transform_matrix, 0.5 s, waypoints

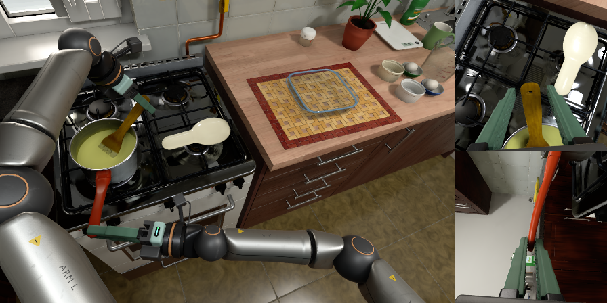R 265 417 132, -6 100 -4, 0 -4 -100, 11. L 597 426 159, 36 -22 -91, -54 -84 0, 50. Camera 131 184 673, 57 0 -82, 13 -99 9
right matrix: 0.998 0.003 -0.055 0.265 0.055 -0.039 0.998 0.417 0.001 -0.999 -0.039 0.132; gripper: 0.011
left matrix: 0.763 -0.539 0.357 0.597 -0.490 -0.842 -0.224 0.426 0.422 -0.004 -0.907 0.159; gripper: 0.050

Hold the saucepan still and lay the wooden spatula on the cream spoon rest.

right matrix: 0.998 0.010 -0.055 0.265 0.055 -0.039 0.998 0.416 0.007 -0.999 -0.039 0.132; gripper: 0.000
left matrix: 0.764 -0.539 0.354 0.597 -0.487 -0.842 -0.232 0.426 0.423 0.005 -0.906 0.158; gripper: 0.000
